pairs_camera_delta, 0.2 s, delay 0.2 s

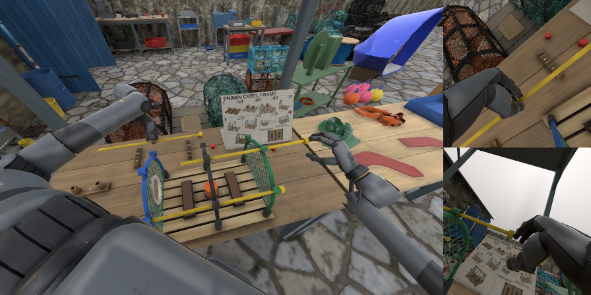R 333 0 552, -57 -20 79, -11 -94 -32, 47, tips 17 15 123, 26 78 124, 6 79 125, -15 78 121. L -316 -34 690, 11 94 31, 20 29 -94, 4, tips 17 -35 123, 24 -56 125, 6 -55 124, -13 -54 120. Base. Camera 657, 0 -67 -74

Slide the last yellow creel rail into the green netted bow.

R: position x=-74 y=+12 z=-12 rotation rx=-1.0 ry=-8.5 rz=-2.8 grip=+1 thumb thumb_x=+0 thumb_y=-1 thumb_z=+0 index index_x=+0 index_y=+0 index_z=+0 middle middle_x=+0 middle_y=+0 middle_z=+0 ring ring_x=+0 ring_y=+0 ring_z=+0 | L: position x=+4 y=-58 z=-75 rotation rx=-0.3 ry=+0.1 rz=+0.0 grip=-4 thumb thumb_x=+1 thumb_y=-20 thumb_z=-8 index index_x=-1 index_y=+11 index_z=-4 middle middle_x=+0 middle_y=+6 middle_z=-3 ring ring_x=+0 ring_y=+1 ring_z=-1 | base forward=+0 left=+0 turn_left=+0.0
